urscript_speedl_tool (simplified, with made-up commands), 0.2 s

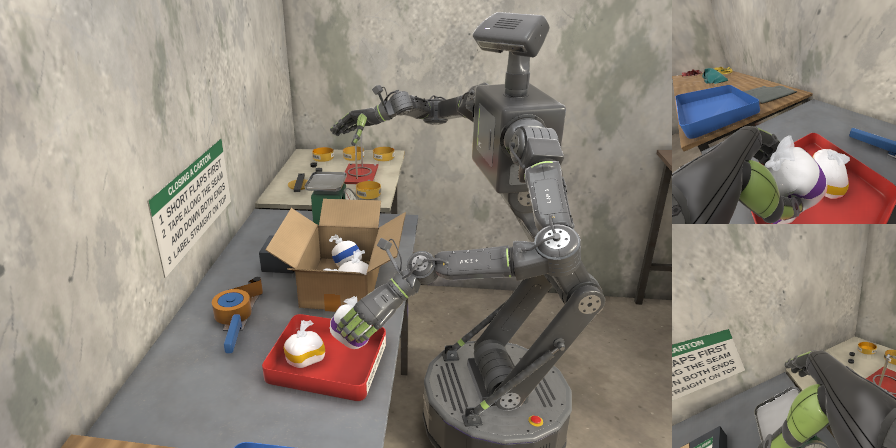R -6 598 1854, -66 67 -33, -55 -13 82, 96, tips 15 -14 122, 21 108 124, 4 108 124, -12 108 121, -28 106 101. L -11 822 1102, -54 80 27, 59 13 80, 53, tips 14 -8 124, 21 -75 126, 4 -75 126, -13 -76 122, -28 -70 109. Base. Camera 959, -2 45 89, 100 5 0

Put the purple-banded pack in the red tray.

right: speedl(in_tool([0.000, 0.000, 0.000, 0.00, 0.00, 0.00]), a=5)
right: rq_move(0)
right: set_thumb([0.000, 0.000, 0.000])
right: set_index([0.000, 0.000, 0.000])
right: set_middle([0.000, 0.000, 0.000])
right: set_ring([0.000, 0.000, 0.000])
right: set_little([0.000, 0.000, 0.000])
left: speedl(in_tool([-0.120, 0.017, 0.144, 0.03, 0.00, -0.02]), a=5)
left: rq_move(159)
left: set_thumb([-0.001, 0.008, 0.004])
left: set_index([-0.004, -0.006, 0.004])
left: set_middle([0.000, 0.005, 0.000])
left: set_ring([0.000, 0.000, 0.000])
left: set_little([0.000, 0.000, 0.000])
set_base([0.000, 0.000, 0.00])
